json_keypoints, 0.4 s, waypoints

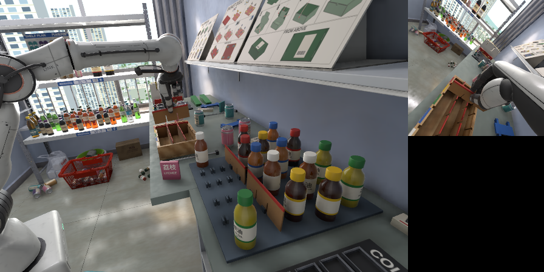R 698 110 1005, 11 12 -99, 35 92 16, 0, tips 21 58 176, 33 77 178, 8 76 177, -14 61 80, -31 59 72. Base. Camera 291 -667 1219, 55 74 -39, 78 -63 -8
{"arm": {"points": [685.1, 95.5, 1123.0, 694.9, 101.2, 1003.1, 702.0, 119.6, 1006.2], "thumb": [21.3, 58.0, 176.5], "index": [33.2, 76.7, 178.0], "middle": [8.4, 76.4, 177.2], "ring": [-14.3, 61.0, 79.5], "little": [-31.3, 59.3, 72.2]}, "base": [0.0, 0.0, 0.000]}

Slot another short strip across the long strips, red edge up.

{"arm": {"points": [685.7, 97.7, 1105.8, 696.4, 104.5, 986.1, 703.5, 122.9, 989.5], "thumb": [23.7, 82.3, 167.3], "index": [31.2, 65.7, 172.8], "middle": [8.0, 66.3, 171.8], "ring": [-14.5, 61.4, 79.2], "little": [-30.7, 59.3, 72.3]}, "base": [0.3, -0.1, 0.000]}
